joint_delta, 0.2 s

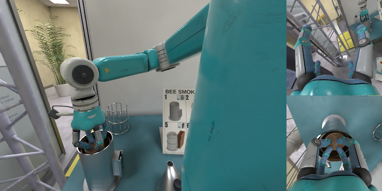R joints 54 54 -67 117 -111 86 -7, 375 -221 162, 1 -1 -100, -19 -98 1, 19, tips 0 -16 123, 16 0 123, 0 16 123, -16 0 123. L joints -6 42 46 113 -60 84 -121, 338 428 422, 56 -82 -14, -78 -57 26, 126, tips 0 73 123, 73 0 123, 0 -73 123, -73 0 123. Torso joints 573. Base. Head -60 20. Camera 122 -81 408, 47 -81 -34, -87 -50 0

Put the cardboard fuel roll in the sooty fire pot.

R497496495501490501510501t500499501i501500500m500500500r499500500 L501501499500500500501500 B500500500
